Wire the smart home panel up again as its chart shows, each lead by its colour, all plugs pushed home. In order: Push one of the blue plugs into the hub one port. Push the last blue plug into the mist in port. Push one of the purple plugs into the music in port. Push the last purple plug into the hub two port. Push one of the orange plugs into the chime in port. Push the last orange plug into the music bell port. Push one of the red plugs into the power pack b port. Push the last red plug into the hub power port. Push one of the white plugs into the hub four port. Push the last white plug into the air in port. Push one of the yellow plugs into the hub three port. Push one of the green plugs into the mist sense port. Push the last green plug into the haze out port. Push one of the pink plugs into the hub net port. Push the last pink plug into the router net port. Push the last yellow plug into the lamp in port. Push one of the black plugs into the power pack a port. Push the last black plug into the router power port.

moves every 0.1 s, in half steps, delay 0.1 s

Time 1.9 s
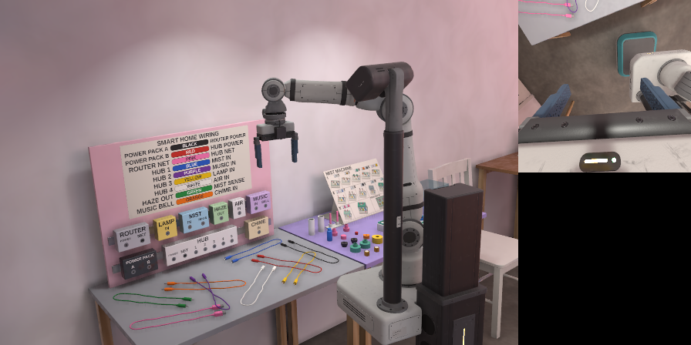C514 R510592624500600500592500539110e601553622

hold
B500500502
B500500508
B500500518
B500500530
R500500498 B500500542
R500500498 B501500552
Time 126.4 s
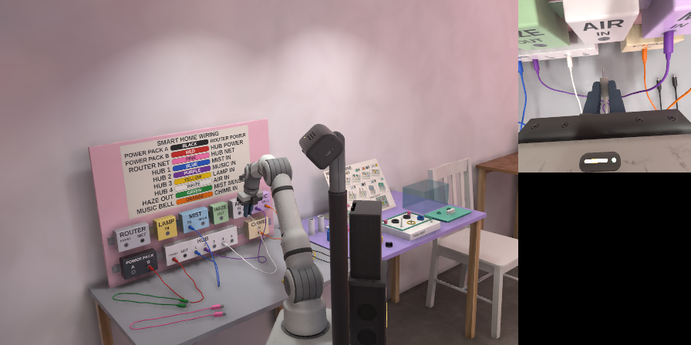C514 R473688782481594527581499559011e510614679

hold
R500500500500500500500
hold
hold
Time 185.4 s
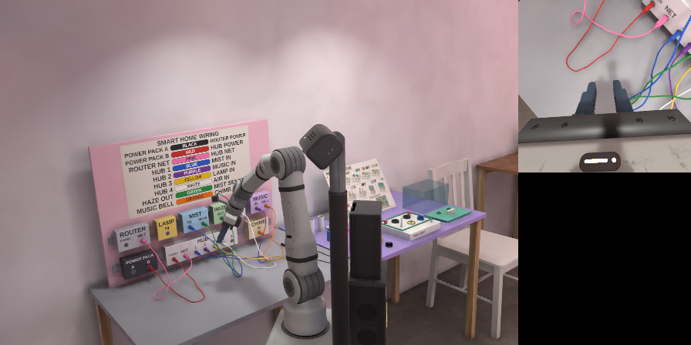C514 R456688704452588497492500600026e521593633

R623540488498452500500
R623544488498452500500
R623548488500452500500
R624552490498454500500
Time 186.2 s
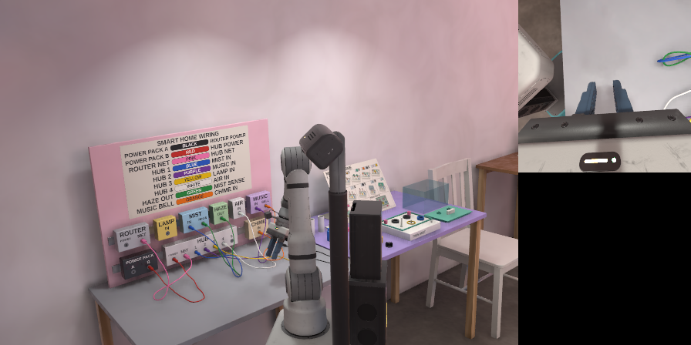C514 R506708699462586467434499575026e528597650

R592578492498470498500
R562568496500480498500
R534550498
R512528499
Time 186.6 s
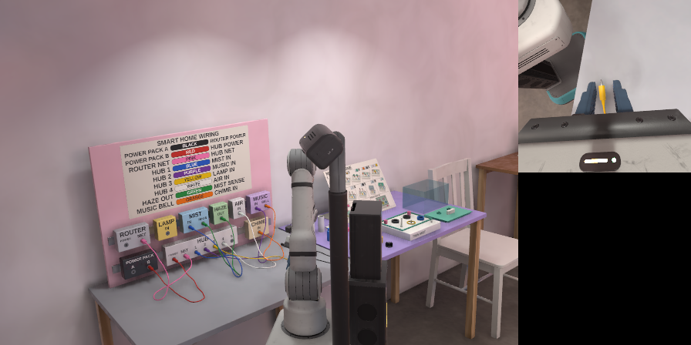C514 R522722697468586461422499562026e533601661

hold
hold
hold
R502510504
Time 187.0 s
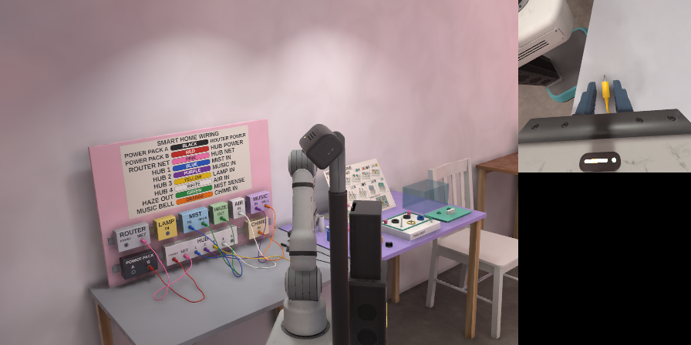C514 R523725697469587461422500562026e533602662

R502522504
R502530504
R502530502500498500500
R502526502
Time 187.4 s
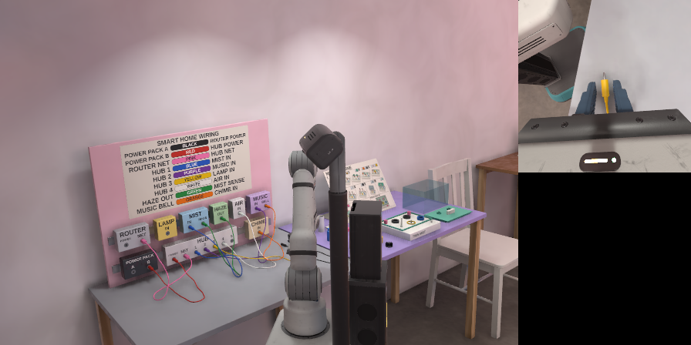C514 R523729698469587461421500562026e534604667

R500520502
R500514500
R500508498
R500504500
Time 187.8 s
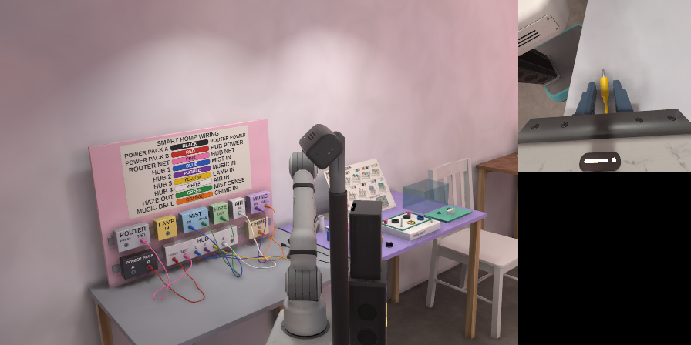C514 R523733698469587460421500561026e534606669

hold
R500500500500500500474
hold
hold
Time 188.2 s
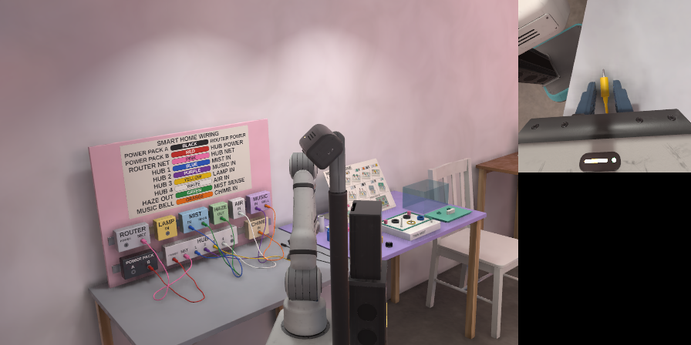C514 R523734698469587460421500561020e534606669

hold
hold
hold
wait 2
R496474500
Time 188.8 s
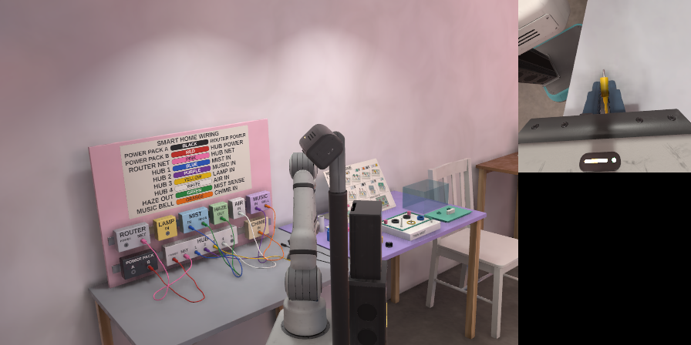C514 R523734698469587460421500561011e534606669

R490446497500504500500
R469418490500516500500
R447402483500528500500
R424400479500536500500
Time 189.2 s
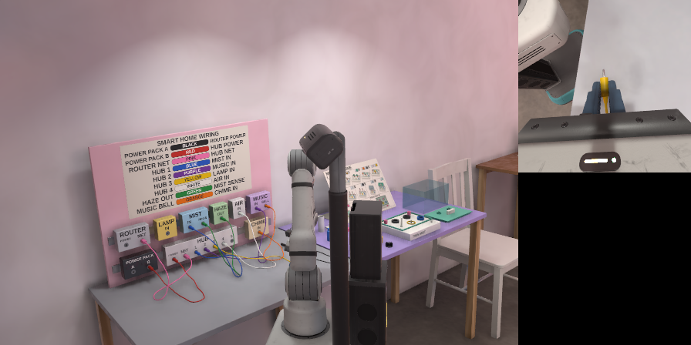C514 R517718696466587464428500569011e531599655

R408410476498542500500
R396424479498546502500
R390434479498548502500
R385442481500552502500
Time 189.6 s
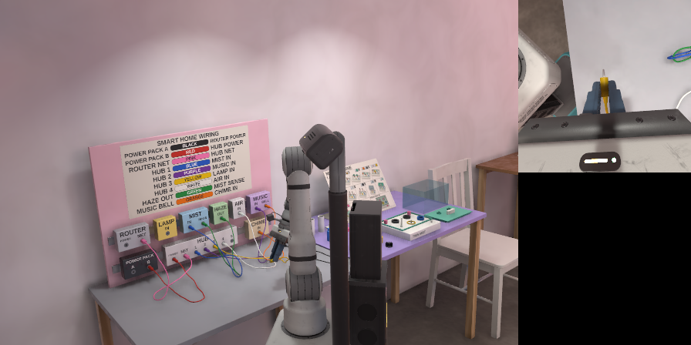C514 R497702692457587477453500588011e526593633

R381450484500554502500
R377456490500556502500
R375462494500556502500
R376466502500554502500
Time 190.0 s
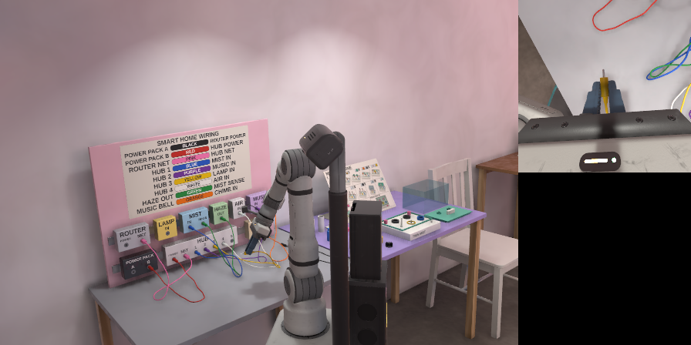C514 R471692689451587495490500600011e527592618

R378472506500554502500
R385478513500552502500
R393482517500548502500
R401486522500544502500
